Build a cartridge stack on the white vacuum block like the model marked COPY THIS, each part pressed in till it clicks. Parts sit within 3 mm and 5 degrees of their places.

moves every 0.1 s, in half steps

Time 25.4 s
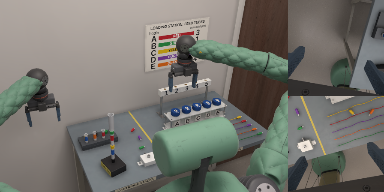C530 R548671559500600500593500536110e667637519 L394696524500600500593500536110e354661405

R501498497500500500460 L501496497
R493498498500500500460 L494496496
R480498499500500500460 L484496491
R462500501500500500460 L471498485
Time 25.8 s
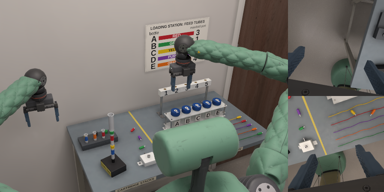C530 R546671559500600500593500536059e665636520 L391696523500600500593500536110e354661404

R446504503500500500460 L459498481
R429512502e431484532 L453498481
R416518503500498500500e419482536 L455498480
R406526504e410486539 L462496482
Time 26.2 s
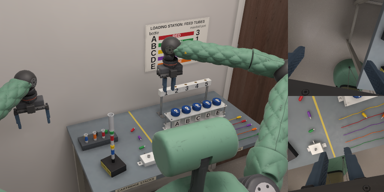C530 R530674561501600500593500536030e653632525 L382696520500600500593500536110e352663399

R402532506501498502500e404494541 L471496485
R402540506501498502500e402500540 L484496491
R404544505e400506541
R404548505501498502500e399508539
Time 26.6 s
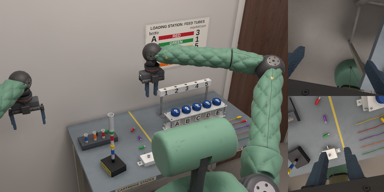C530 R510683562500600499593500537030e636631532 L379696518500600500593500536110e352664397

R404550505501496502500e397514537
R404550505e395518534
R408552504502496499500e396524531
R406554504e393524528
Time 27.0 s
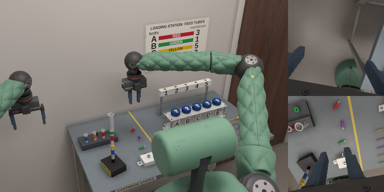C530 R490694564501600500592499540030e616633538 L379696518500600500593500536110e352664397

R407552506501498502500e394528526
R407552506501498502500e393530522
R407552506501498502500e392534518
R404552505501498502500e388538515
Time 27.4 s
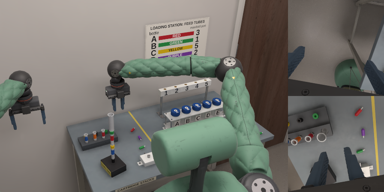C530 R470705565501600500591500541030e596637542 L379696518500600500593500536110e352664397

R406546504501498502500e391540512
R410542505e392540507
R414538504e394540502
R425532504e406540500
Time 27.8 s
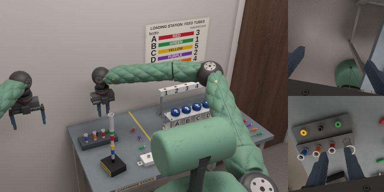C530 R451715567501600500591500542030e577643543 L379696518500600500593500536110e352664397

R436524504e418536498
R454516502e435526496
R468510501e448524498
R481504500
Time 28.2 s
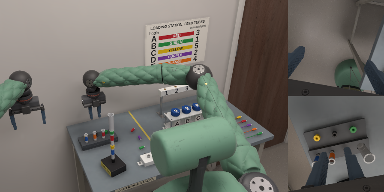C530 R441718568500600500591500542030e566646543 L379696518500600500593500536110e352664397

hold
hold
R504496499500498500500
hold
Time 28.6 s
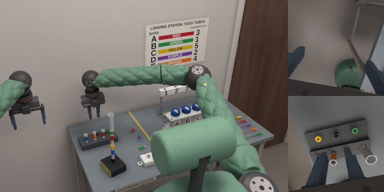C530 R441718568500600500591500542030e565647543 L379696518500600500593500536110e352664397

hold
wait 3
R505494496 L506494498
L506492498
hold
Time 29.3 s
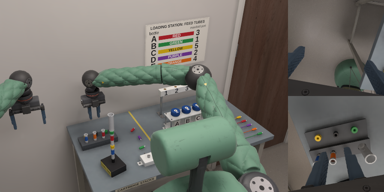C530 R441718567500600500590500543030e565647543 L379696518500600500593500536110e352664397

hold
hold
R501510504
R500524506
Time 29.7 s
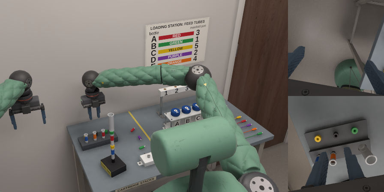C530 R441720568500600500590500543030e565647543 L379696518500600500593500536110e352664397

R500540506
R502548506
R503560503
R504566501
